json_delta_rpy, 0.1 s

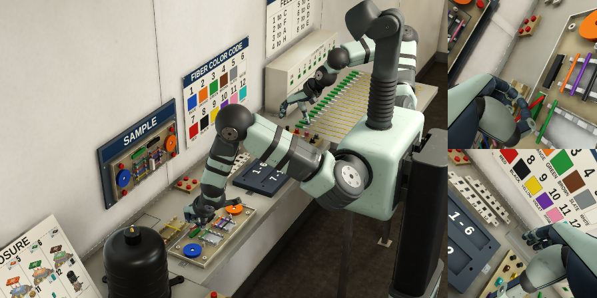R 428 -290 178, 0 1 -100, 100 0 0, 81, tips 13 -10 103, 18 89 104, 3 90 105, -11 90 102. L 491 218 36, 3 -2 -100, -93 37 -4, 0, tips 15 -32 90, 16 -45 92, 5 -37 54, -9 -35 48. Base. Camera -364 1410 1194, 46 -72 -52, -85 -52 -2

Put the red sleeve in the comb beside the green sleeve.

{"left": {"position": {"x": -9.0, "y": 0.8, "z": -0.2}, "rotation": {"roll": 0.0, "pitch": 0.0, "yaw": 5.7}}}
